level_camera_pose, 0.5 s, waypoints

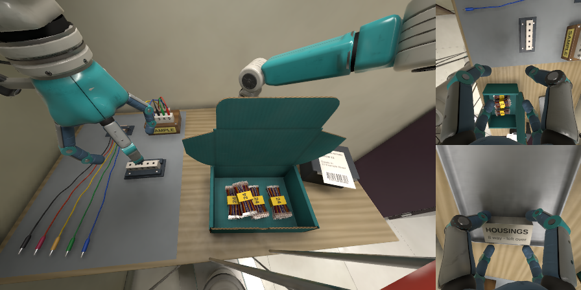R 78 411 396, -10 99 7, -52 1 -85, 74, tips 0 -44 123, 44 0 123, 0 43 122, -44 0 123. L -159 195 152, -1 100 0, -71 -1 71, 73, tips 0 43 123, 43 0 124, 0 -43 124, -44 0 123. Base. Head -17 53. Camera 439, 0 80 60, 100 0 0
R519603349490599507448501415074t500500500i500500500m500500500r500500500 L460549288499600500429499571073t500500500i500500500m500500500r500500500 B500500500 E500500

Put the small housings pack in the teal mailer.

R520603349490599507448501415065t500505500i495500500m500495501r505500500
